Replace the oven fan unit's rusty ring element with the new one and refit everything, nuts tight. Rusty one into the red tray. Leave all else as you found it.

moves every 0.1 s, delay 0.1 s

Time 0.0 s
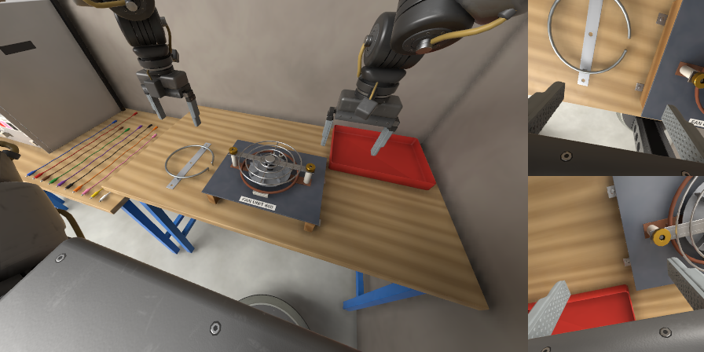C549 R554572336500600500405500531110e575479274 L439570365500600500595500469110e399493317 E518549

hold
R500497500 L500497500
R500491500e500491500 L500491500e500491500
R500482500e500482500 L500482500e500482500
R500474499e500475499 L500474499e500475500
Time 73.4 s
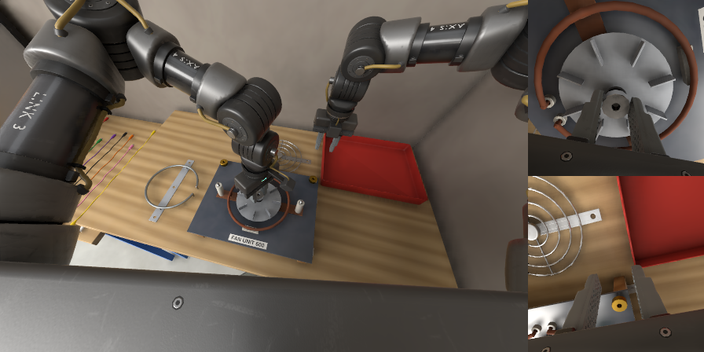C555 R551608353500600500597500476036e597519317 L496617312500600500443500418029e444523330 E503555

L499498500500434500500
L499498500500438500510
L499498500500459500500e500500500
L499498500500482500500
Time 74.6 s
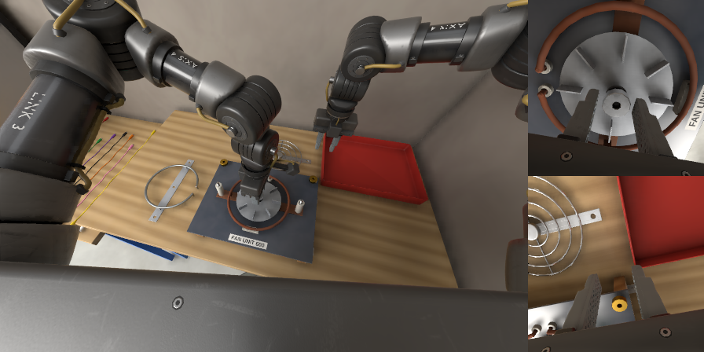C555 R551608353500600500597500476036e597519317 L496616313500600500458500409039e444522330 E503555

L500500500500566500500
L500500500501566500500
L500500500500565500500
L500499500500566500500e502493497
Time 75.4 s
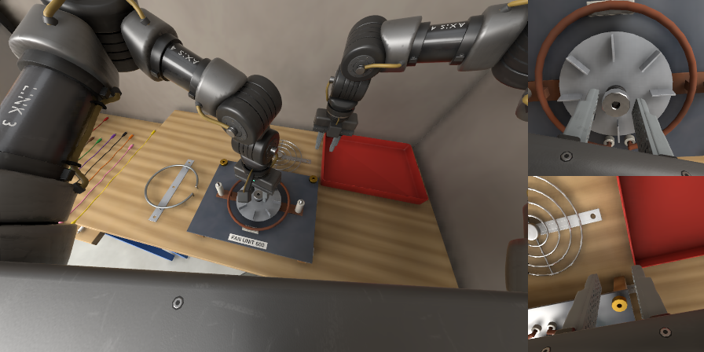C555 R551608353500600500597500476036e597519317 L496616313500600500420500560039e445518329 E503555

L500500500500565500500
L500500500500565500500
L499500499500566500500
L499499500500566500500e501493497
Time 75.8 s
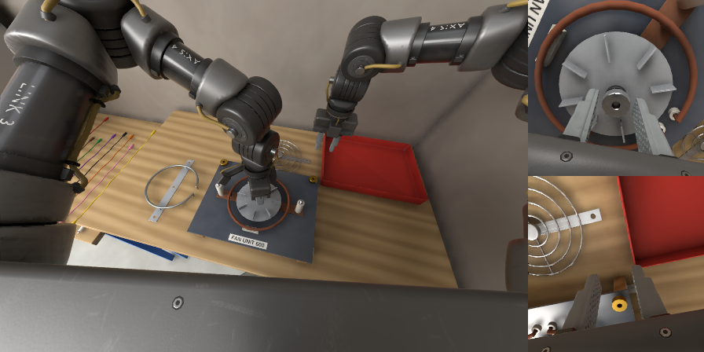C555 R551608353500600500597500476036e597519317 L496617312500600500496500600039e446516328 E503555

L500500500500566500500
L500500500500566500500
L500500500500566500500e502494497
L500500500500565500500
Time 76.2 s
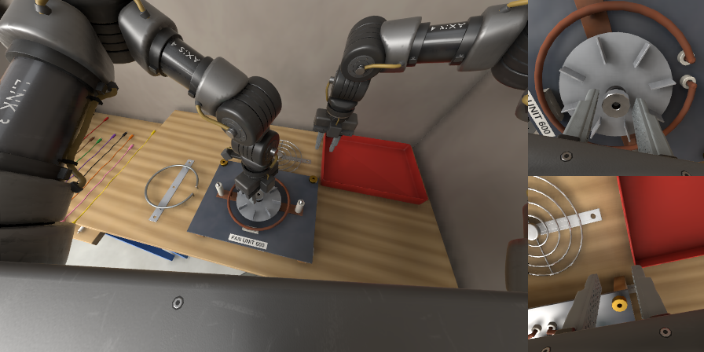C555 R551608353500600500597500476036e597519317 L496617313500600500576500565039e446514327 E503555

L500500500500566500500
L500499499500562500485
L500499500500541500500
hold
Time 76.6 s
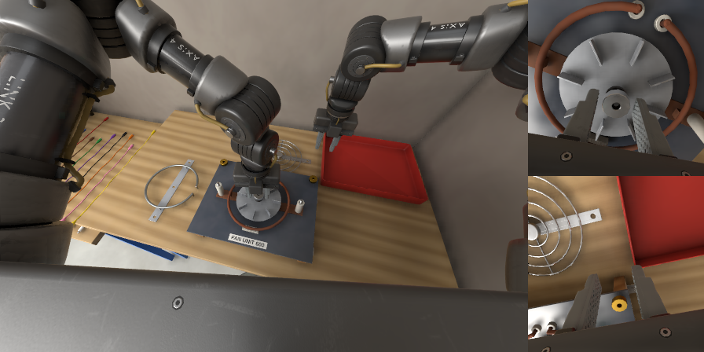C555 R551608353500600500597500476036e597519317 L496616313500600500599500484038e447512326 E503555

hold
hold
L500500500500500500495
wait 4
L500501500
hold
hold
L500501500500475500500e501500500
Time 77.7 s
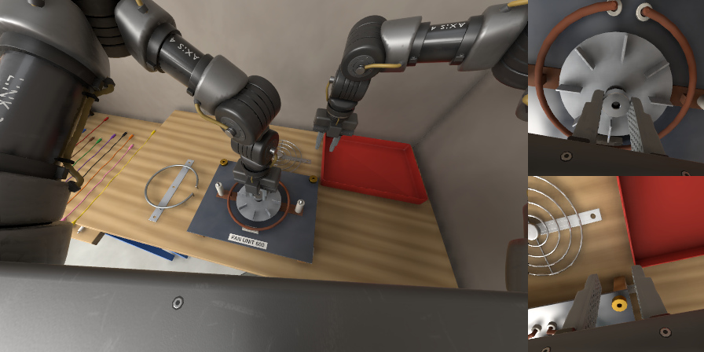C555 R551608353500600500597500476036e597519317 L496616313500600500595500469028e447512326 E503555

L500501500500451500500
L500501500500436500500
L500501500500435500500
L500501500500434500500e499505502
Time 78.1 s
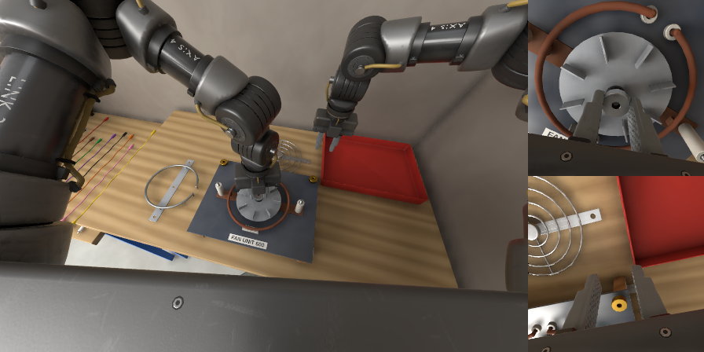C555 R551608353500600500597500476036e597519317 L496616313500600500598500521027e447513327 E503555

L500501500500434500500
L500501500500434500500
L500501500500434500500e498505503
L500501500500433499500
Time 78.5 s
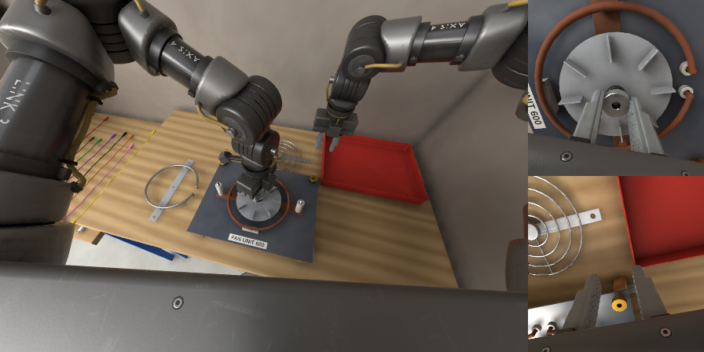C555 R551608353500600500597500476036e597519317 L496616313500600500546500589027e446515327 E503555

L500501500500434499500
L500501500500434500500e498505502
L500501500500435500500
L500501500500435500500
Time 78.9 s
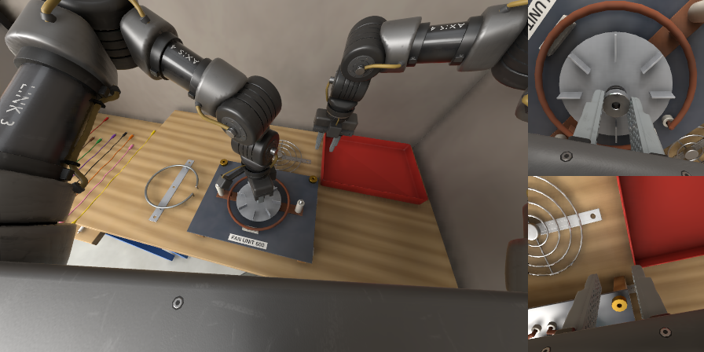C555 R551608353500600500597500476036e597519317 L496616313500600500459500591027e445517328 E503555

L500501500500434500500
L500501500500434500500e499504502
L500501500500434500500
L500501500500434500500
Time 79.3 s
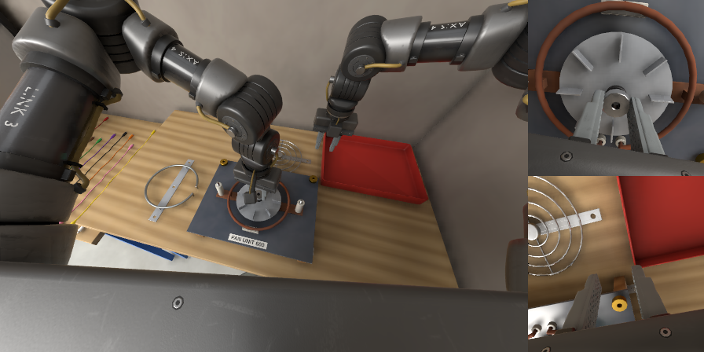C555 R551608353500600500597500476036e597519317 L496616313500600500404500526027e445519329 E503555

L500501500500434500500
L500501500500434499500e497505502
L500501500500433500500
L500501500500435500500
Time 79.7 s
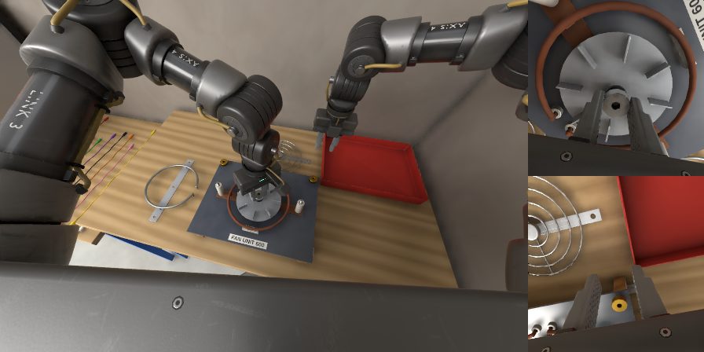C555 R551608353500600500597500476036e597519317 L496616312500600500419500441027e444521330 E503555

L500501500500435500500
L500501500500434500500e500504501
L500501500500438500512
L500501500500459500500
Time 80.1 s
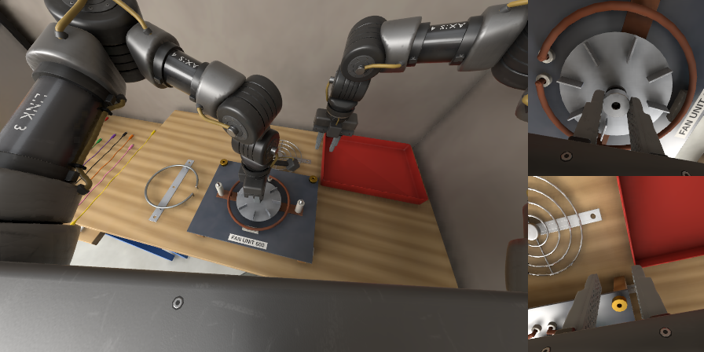C555 R551608353500600500597500476036e597519317 L496616312500600500495500400027e444523330 E503555

L500501500500482500500
L500501500500496500500
hold
hold
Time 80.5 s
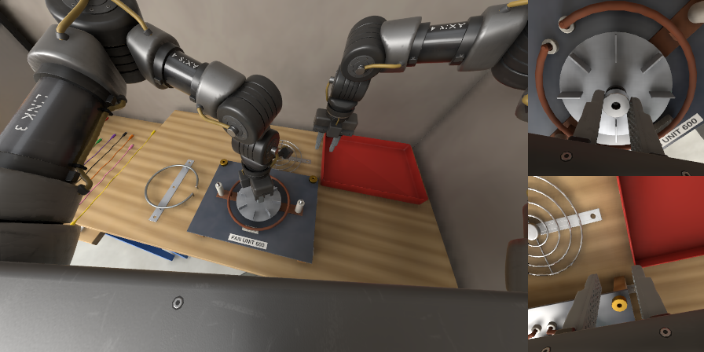C555 R551608353500600500597500476036e597519317 L496616313500600500531500405027e443523331 E503555

hold
hold
L500499500500505500500
L500499500500525500500
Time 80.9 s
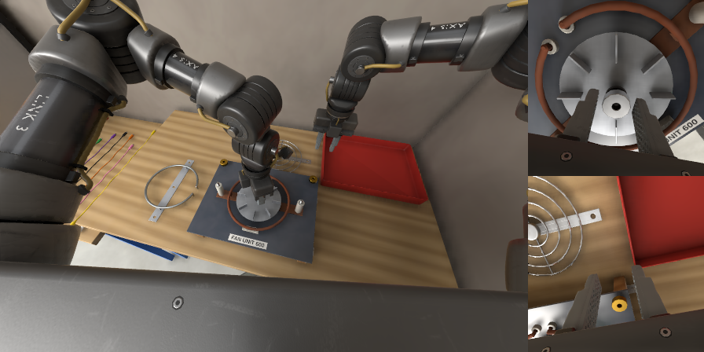C555 R551608353500600500597500476036e597519317 L496617313500600500531500405039e443524331 E503555

L500500500500548500500
L500500500500561500500e502494498
L500500500500565500500
L500500500500565500500
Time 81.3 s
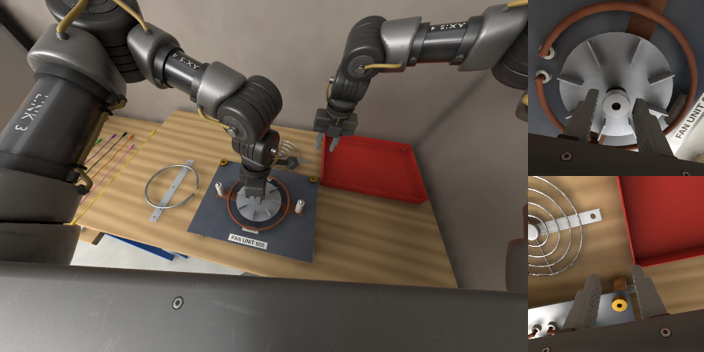C555 R551608353500600500597500476036e597519317 L496617313500600500479500402039e444523330 E503555

L500500499500566500500
L500500499500566500500e501493498
L500500500500565500500
L500500500500565500500
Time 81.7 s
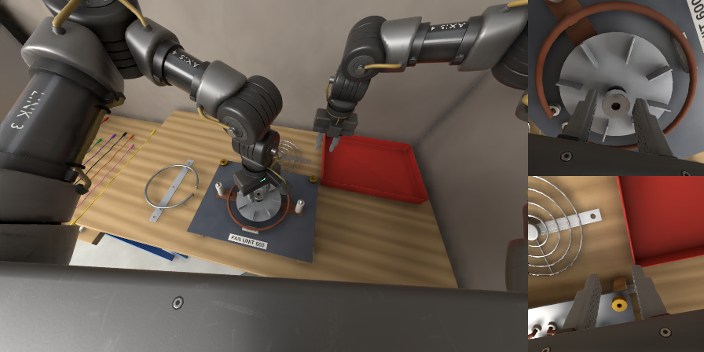C555 R551608353500600500597500476036e597519317 L496616312500600500411500455039e444521330 E503555

L500499500500566500500e501494498
L500499500500566500500
L499500500500566500500
L500500500500566500500e501494498
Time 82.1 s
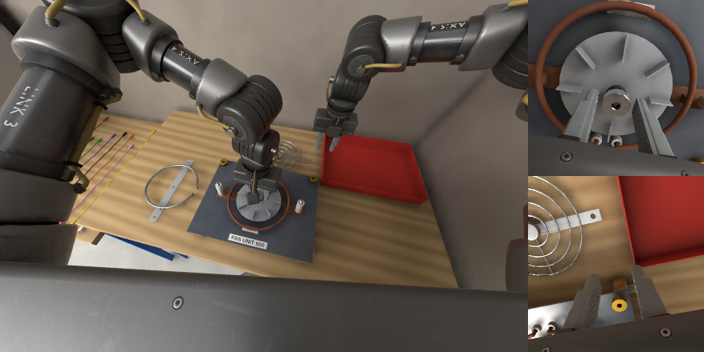C555 R551608353500600500597500476036e597519317 L496616313500600500409500541039e445518329 E503555

L500500500500566500500
L500500500500565500500
L500500499500565500500e501495498
L500500500500565500500
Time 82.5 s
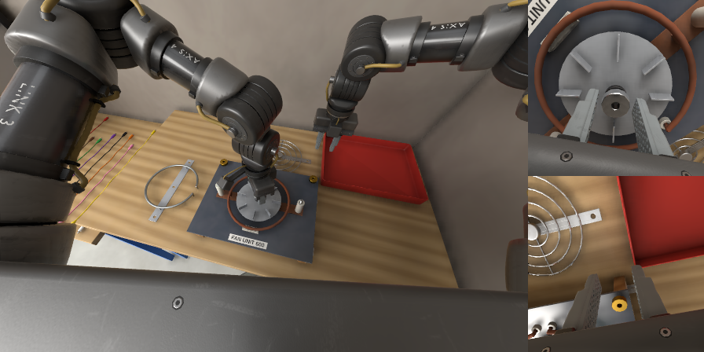C555 R551608353500600500597500476036e597519317 L496616313500600500474500597039e446516328 E503555

L499500500500566500500
L500500500500566500500e501494498
L500500500500566500500
L500499500500566500500
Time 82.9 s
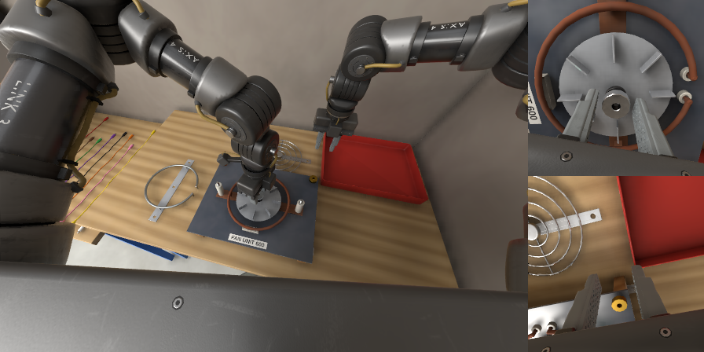C555 R551608353500600500597500476036e597519317 L496616312500600500558500581039e446515327 E503555

L500500499500565500500
L500500500500565500500e503493497
L500500500500562500485
L500499500500541500500
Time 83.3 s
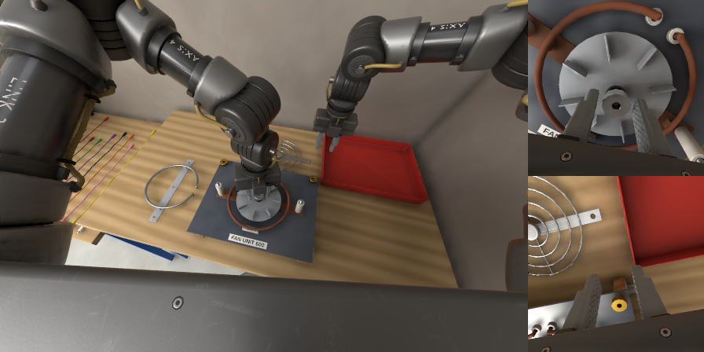C555 R551608353500600500597500476036e597519317 L496617312500600500600500505039e447513326 E503555

hold
L500500500500504501500
hold
L500500500500500500494
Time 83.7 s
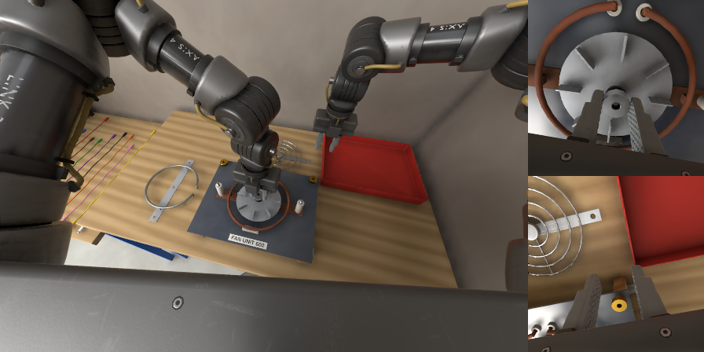C555 R551608353500600500597500476036e597519317 L496617312500600500595500469029e447512326 E503555

hold
hold
L500500500500475500500
L500500500500450500500
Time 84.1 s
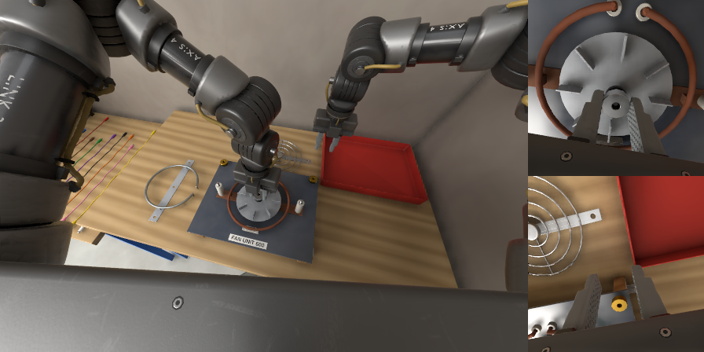C555 R551608353500600500597500476036e597519317 L496617313500600500595500469028e447512326 E503555

L500500500500435500500e498504502
L500500500500435500500
L500500500500434500500
L500500500500434500500
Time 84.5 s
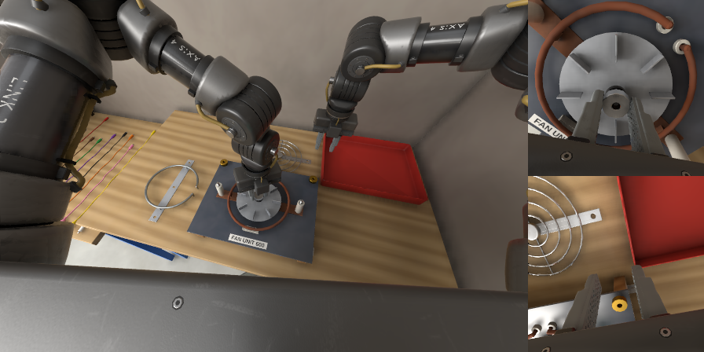C555 R551608353500600500597500476036e597519317 L496617313500600500591500542028e447513327 E503555

L500500500500434500500e498504502
L500500500500434500500
L500500500500434500500
L500500500500433500500e498504502
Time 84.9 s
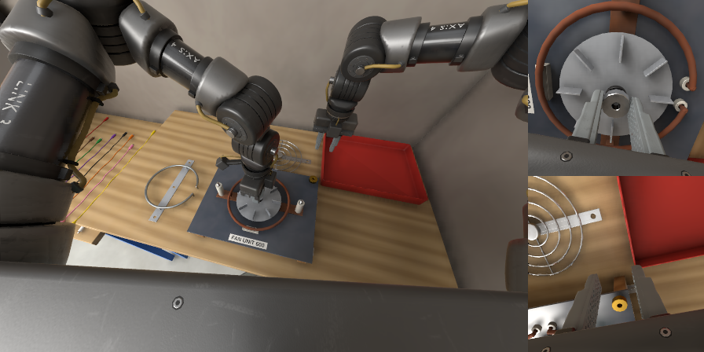C555 R551608353500600500597500476036e597519317 L496616313500600500525500597028e446515328 E503555

L500500500500433500500
L500500500500435500500
L500500500500435500500
L500500500500435500500e499504501
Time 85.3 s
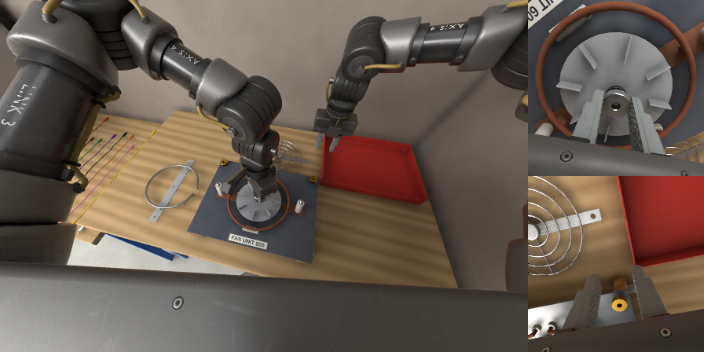C555 R551608353500600500597500476036e597519317 L496616313500600500440500580028e445518329 E503555

L500500500500434500500
L500500500501433500500
L500500500500433500500
L500500500500434500500e499503501
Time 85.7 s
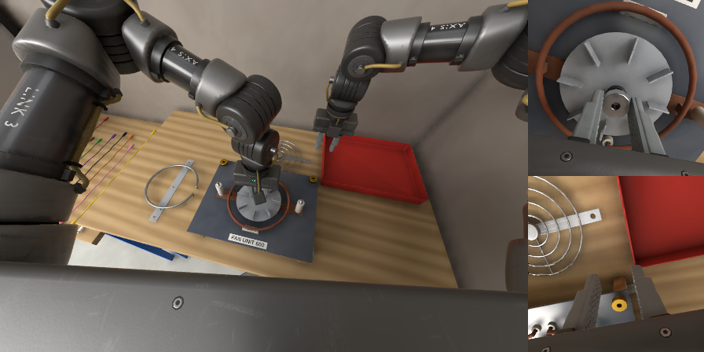C555 R551608353500600500597500476036e597519317 L496616313500600500400500504028e444519329 E503555

L500500500500434500500
L500500500500434500500
L500500500500434500500
L500500500500434500500e498504502
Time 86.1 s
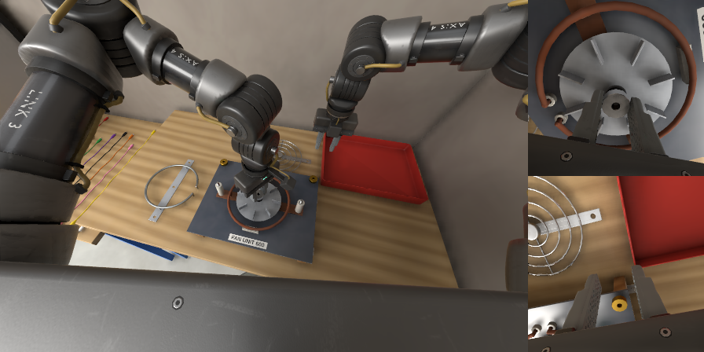C555 R551608353500600500597500476036e597519317 L496616313500600500434500425028e444521330 E503555

L500500500500435500500
L500500500500434500500
R500500500 L500500500500434500500e499503501
L500499500500438500500
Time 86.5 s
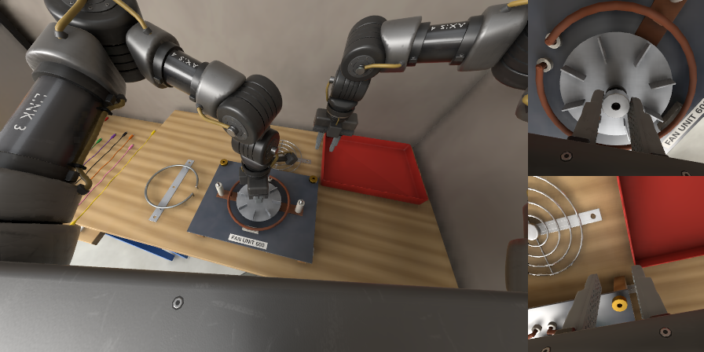C555 R551608353500600500597500476036e597519317 L496616313500600500517500401028e443523331 E503555

L500497500500458500500
L500496499e500493498
Le501490497
L500498500500500500500
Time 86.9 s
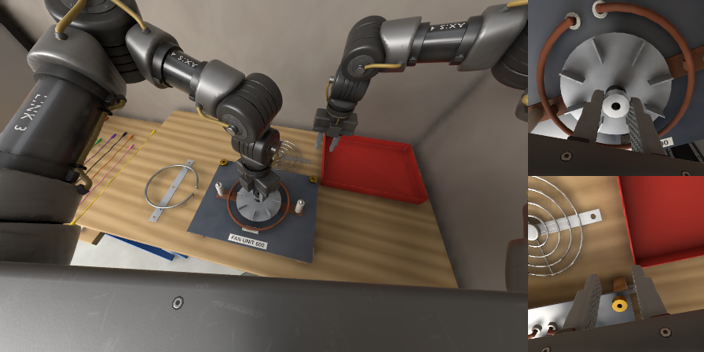C555 R551608353500600500597500476036e597519317 L496615312500600500569500427028e443523330 E503555

L500499500
hold
hold
L499491500
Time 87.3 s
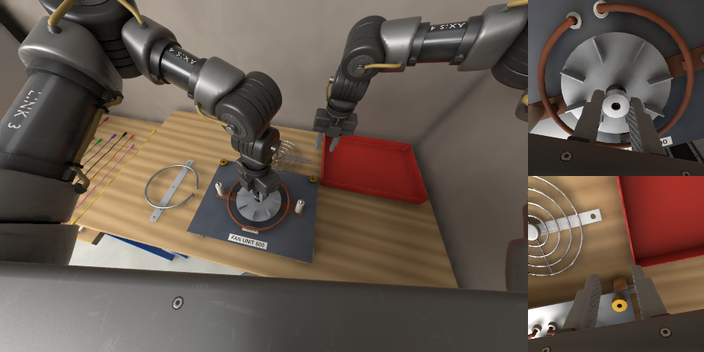C555 R551608353500600500597500476036e597519317 L496615313500600500569500427028e443521330 E503555

L498481502500502500500
L494476510500508500500
L488479519500516500500
L481489531500525500500
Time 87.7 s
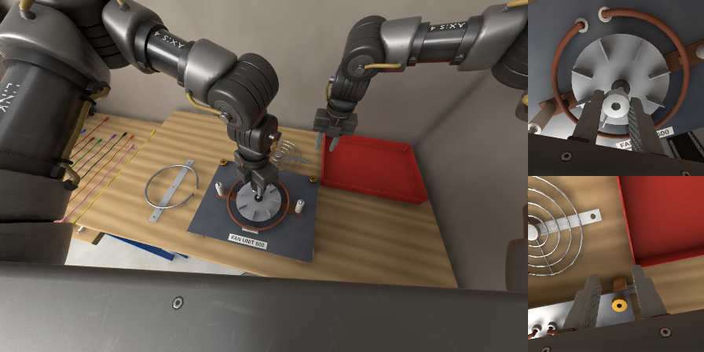C555 R551608353500600500597500476036e597519317 L495608315500600500564500423028e441517329 E503555

L476500540500531500500
L473507546500535500500
L472509547500537500500
L472509546501538500500e479502499
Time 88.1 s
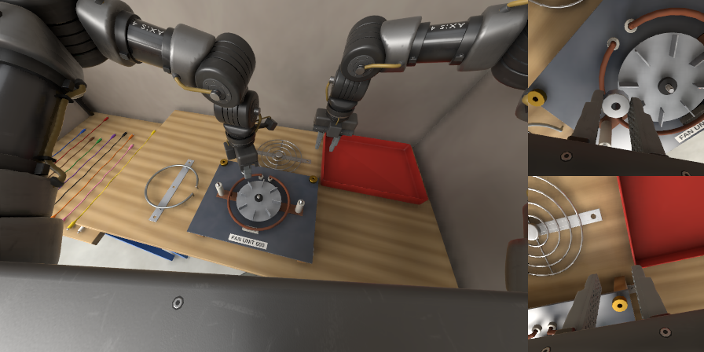C555 R551608353500600500597500476036e597519317 L485608331500600499526499404028e430516328 E503555

L473511543501535500500e484502499
L478520536501529500500
L485529525501520500500
L493533514501512500500
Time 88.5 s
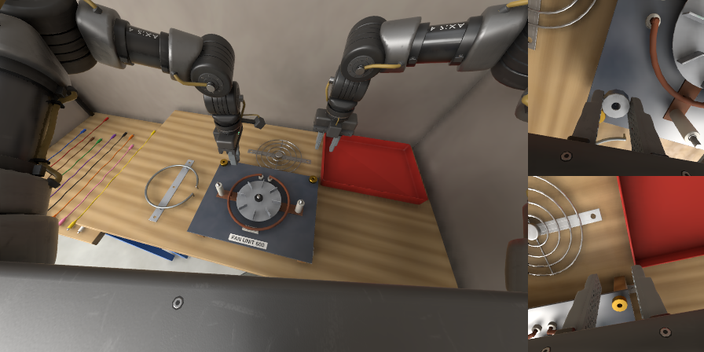C555 R551608353500600500597500476036e597519317 L476615346500600499483499401028e423519329 E503555

L498528505
L500520500
L500511499
L500505499
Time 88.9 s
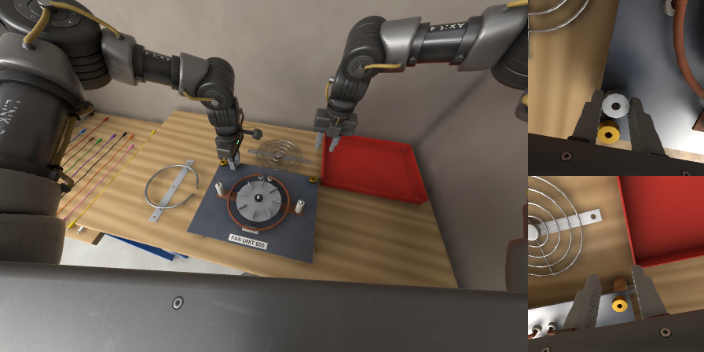C555 R551608353500600500597500476036e597519317 L474625348500600500477500403028e423526331 E503555

L500502499500500500514
hold
hold
hold
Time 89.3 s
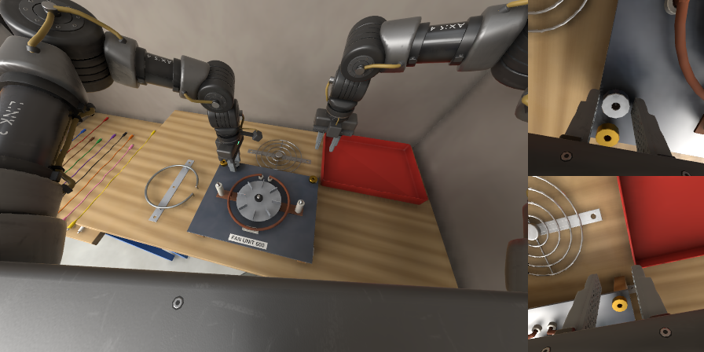C555 R551608353500600500597500476036e597519317 L474626348500600500477500403042e423527331 E503555

hold
L500499500
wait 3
L501491499
L502481497500500500497
L507474488
